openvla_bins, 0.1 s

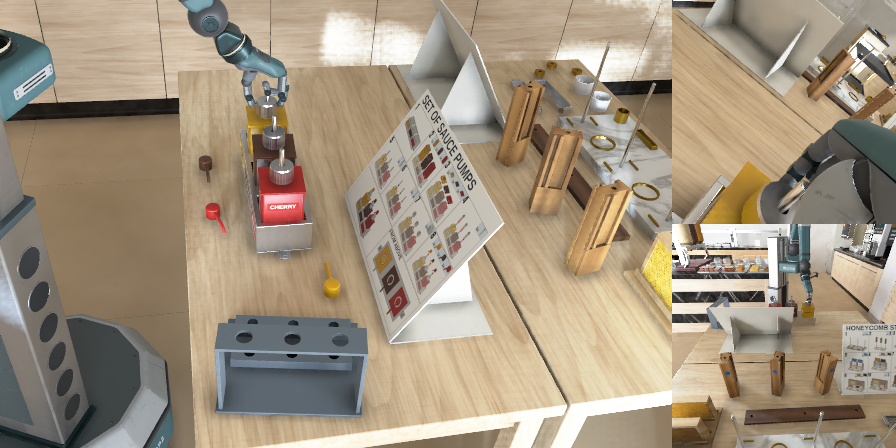R -149 -263 1475, -8 71 70, 98 -6 17, 29, tips 17 17 124, 14 77 125, 6 45 70. Base. Camera 1723, 7 -77 -64

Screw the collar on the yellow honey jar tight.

128 128 128 128 128 128 75 121 130 128 134 126 128 128 128 128 128 128 128
